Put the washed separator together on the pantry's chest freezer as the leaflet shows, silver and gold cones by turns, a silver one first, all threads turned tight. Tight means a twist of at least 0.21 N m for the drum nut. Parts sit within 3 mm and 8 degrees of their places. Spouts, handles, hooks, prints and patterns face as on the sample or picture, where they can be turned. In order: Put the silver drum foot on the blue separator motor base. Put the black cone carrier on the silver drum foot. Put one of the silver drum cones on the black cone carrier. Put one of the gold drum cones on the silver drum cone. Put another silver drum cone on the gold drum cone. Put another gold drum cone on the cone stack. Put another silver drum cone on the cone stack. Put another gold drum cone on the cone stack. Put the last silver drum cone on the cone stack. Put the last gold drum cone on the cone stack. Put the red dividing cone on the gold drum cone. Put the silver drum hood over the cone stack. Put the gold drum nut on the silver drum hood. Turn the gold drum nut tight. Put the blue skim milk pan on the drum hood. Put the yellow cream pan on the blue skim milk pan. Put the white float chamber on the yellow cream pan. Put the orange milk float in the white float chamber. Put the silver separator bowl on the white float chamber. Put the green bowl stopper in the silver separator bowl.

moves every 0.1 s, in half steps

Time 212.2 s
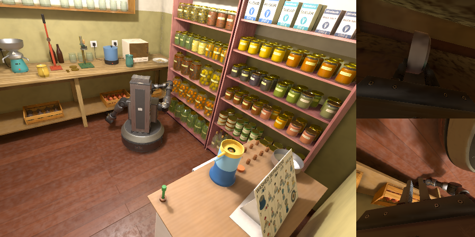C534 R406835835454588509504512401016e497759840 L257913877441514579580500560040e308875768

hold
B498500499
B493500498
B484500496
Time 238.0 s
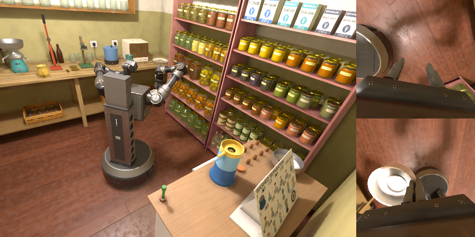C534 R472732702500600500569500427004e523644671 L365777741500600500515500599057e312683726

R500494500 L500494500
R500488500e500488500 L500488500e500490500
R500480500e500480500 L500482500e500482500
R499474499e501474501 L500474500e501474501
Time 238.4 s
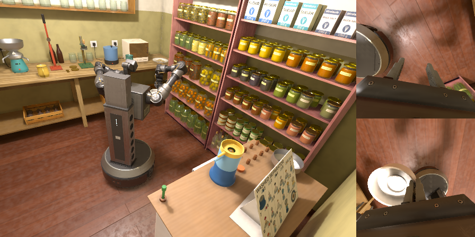C534 R472729702500600500569500427004e523642670 L365775741500600500515500599057e312681726

R499470499e500470500 L500470500e500470500
R500462500e501462499 L500462500e500462500
R500456500e501458499 L500456500e500456500
R500450500e500454497 L501450499e500452500
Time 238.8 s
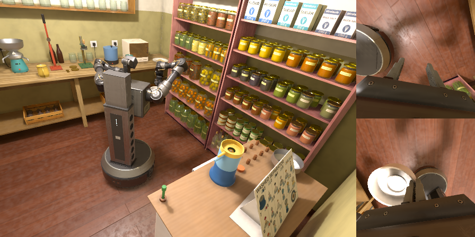C534 R472721702500600500569500427004e523634670 L365766741500600500515500599057e312674726

R501448499e500452494 L501448499e499452499
R501450499e500454494 L500450500e499454499
R500454500e501458499 L500456500e499458499
R500458500e500458500 L500460500e500460500
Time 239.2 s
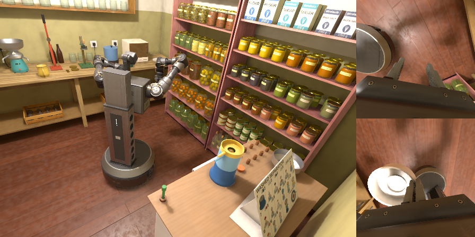C534 R472711702500600500569500427004e523625670 L365756741500600500515500599057e312664726

R500458500e500458500 L500460500e500460500
R500458500e500458500 L499456499e500458500
R500458500e501458501 L499458499e500458500
R500454500e500454500 L500454500e500454500
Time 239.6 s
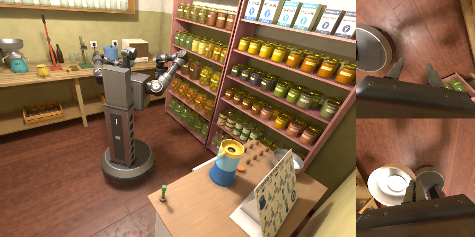C534 R472702702500600500569500427004e523616670 L365748741500600500515500599057e312656726

R500456500e500456500 L500456500e500456500
R500454500e500456500 L500454500e500456500
R500452500e501454499 L500454500e500454500
R499454499e500454500 L500456500e500454500
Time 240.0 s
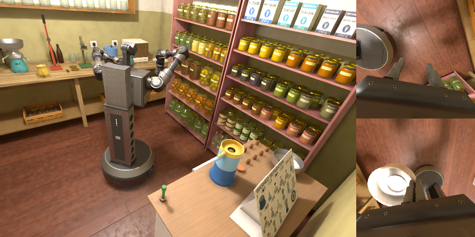C534 R472693702500600500569500427004e523606670 L365738741500600500515500599057e312646726

R499454499e500454500 L500454500e500454500
R500456500e500456500 L500456500e500456500
R500456500e501456499 L500456500e500456500
R500458500e500458500 L499458499e500458500
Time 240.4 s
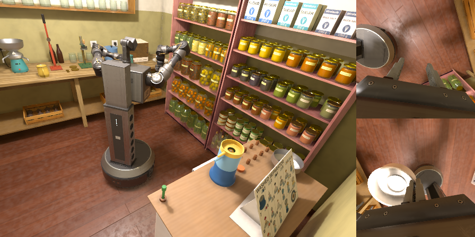C534 R472684702500600500569500427004e523597670 L365729741500600500515500599057e312637726

R500454500e501456499 L501454499e500456500
R500454500e501456499 L500456500e500456500
R500456500e501456499 L500458500e500456500
R500460500e500458500 L500460500e500458500
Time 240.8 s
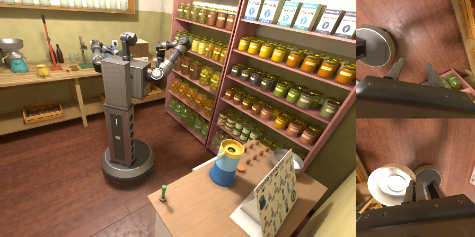C534 R472675702500600500569500427004e523588670 L365720741500600500515500599057e312628726

R500460500e500460500 L500458500e500460500
R500460500e501460499 L500460500e500460500
R500458500e501460499 L500460500e500460500
R501458499e500460500 L501460499e500460500
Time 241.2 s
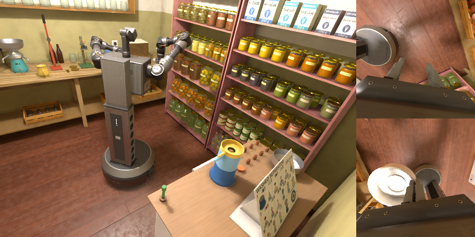C534 R472666702500600500569500427004e523580670 L365712741500600500515500599057e312619726

R500458497e501458499 L501458499e500460500
R499456499e500456500 L500456500e500458500
R500456500e500456500 L499456499e500456500
R500456500e501458501 L499456499e500456500
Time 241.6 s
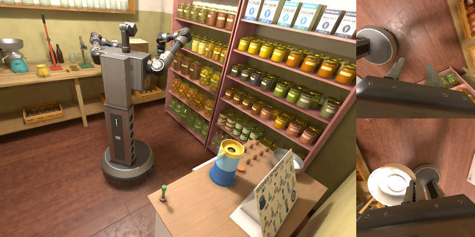C534 R472658702500600500569500427004e523571670 L365703741500600500515500599057e312611726

R500456500e500456500 L500456500e500456500
R500454500e500456500 L500454500e500456500
R500456500e500456500 L500456500e500456500
R500456500e500456500 L500456500e500456500
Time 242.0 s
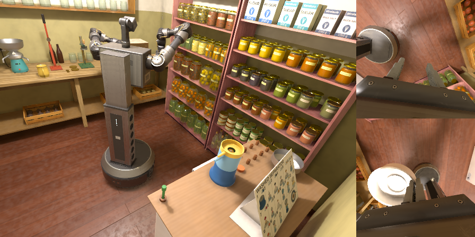C534 R472649702500600500569500427004e523562670 L365693741500600500515500599057e312602726

R500454500e501454499 L500454500e500454500
R500454500e501456499 L500456500e500456500
R499456499e500458500 L500458500e500458500
R499462499e501460501 L500462500e500460500
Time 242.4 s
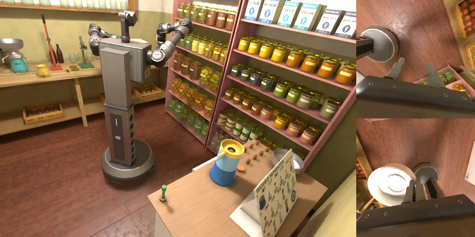C534 R472639702500600500569500427004e523553670 L365685741500600500515500599057e312592726

R500468500e501462504 L500466500e501464501
R500474500e501470504 L499474499e501470501
R500480500e501480501 L501482499e501480501
R500488500e501488499 L501490499e500490500
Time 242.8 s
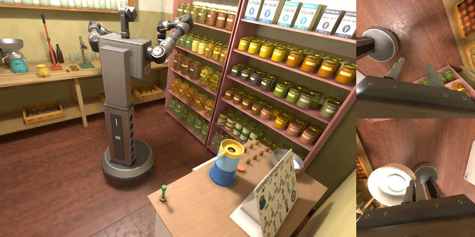C534 R472635702500600500569500427004e523547671 L365680741500600500515500599057e312586726

hold
hold
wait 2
B500500497
L500498500 B501500492
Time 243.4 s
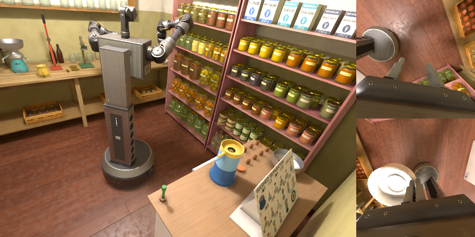C534 R472634702500600500569500427004e523546670 L366680741500600500515500599057e312586726

B502500487
B503500482
B503500477
R501500499 B504500472
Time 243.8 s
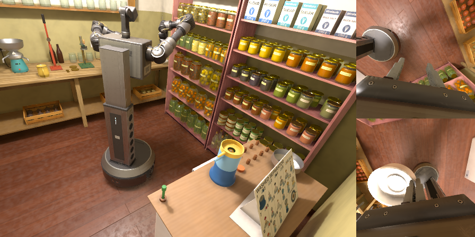C534 R477634699500600500565500424004e526546665 L373680744500600500520500598057e319586732

B504500467
R501498499 L503498500 B505500463
B505500458
B506500454
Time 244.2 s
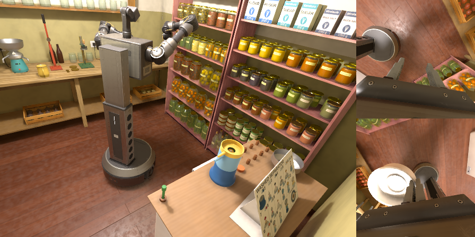C534 R487634693500600500556500417004e533546654 L389679749500600500531500595057e334586743

R501500499 B507500450
B508500446
B508500441
B508499438
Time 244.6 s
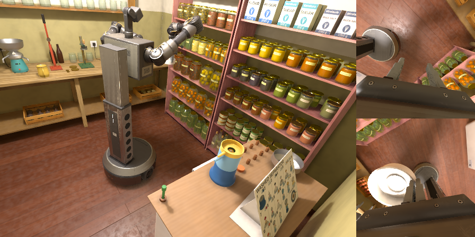C534 R501634682500600500542500409004e540546636 L413680754500600500546500589057e357586756

B509499434
B509499432
B509499430
R500498497 B510499426
